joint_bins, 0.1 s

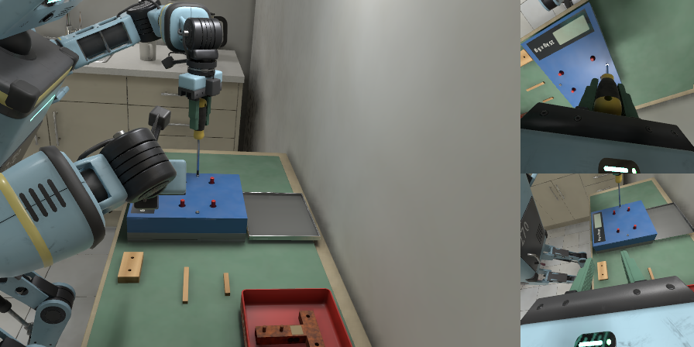R joints 100 81 -55 116 -41 72 -58, 413 -264 1040, 1 82 -57, 100 0 2, 48. L joints 145 25 -98 95 -68 91 31, 498 93 1028, 0 0 -100, 61 79 0, 33. Torso joints 360. Base. Camera 468 -926 1393, 17 88 -43, 99 -14 9

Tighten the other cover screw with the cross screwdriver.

128 128 128 128 128 128 128 112 125 128 132 128 126 131 86 1 128 128 128 128
